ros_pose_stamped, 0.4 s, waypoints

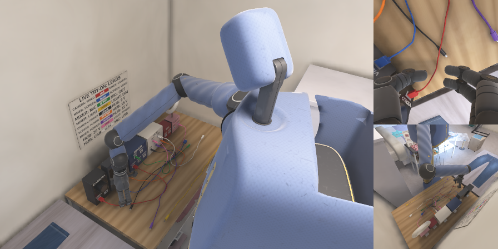R 605 -239 69, 2 10 -100, -69 73 6, 34, tips 0 -29 158, 15 27 160, -15 27 160. Base. Camera 96 514 1234, 19 -76 -61, -96 -28 4
pose: {position: {x: 0.6053, y: -0.2392, z: 0.0689}, orientation: {x: -0.368, y: 0.928, z: 0.042, w: 0.025}}
gripper: {position: 0.0341}
thumb: {thumb_x: 0.0000, thumb_y: -0.0292, thumb_z: 0.1583}
index: {index_x: 0.0152, index_y: 0.0274, index_z: 0.1599}
middle: {middle_x: -0.0152, middle_y: 0.0275, middle_z: 0.1596}
base: {forward: 0.0000, left: 0.0000, turn_left: 0.000}

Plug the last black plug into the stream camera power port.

pose: {position: {x: 0.5733, y: -0.2573, z: 0.0680}, orientation: {x: -0.561, y: 0.827, z: 0.024, w: 0.012}}
gripper: {position: 0.0340}
thumb: {thumb_x: 0.0000, thumb_y: -0.0291, thumb_z: 0.1583}
index: {index_x: 0.0152, index_y: 0.0274, index_z: 0.1605}
middle: {middle_x: -0.0152, middle_y: 0.0273, middle_z: 0.1596}
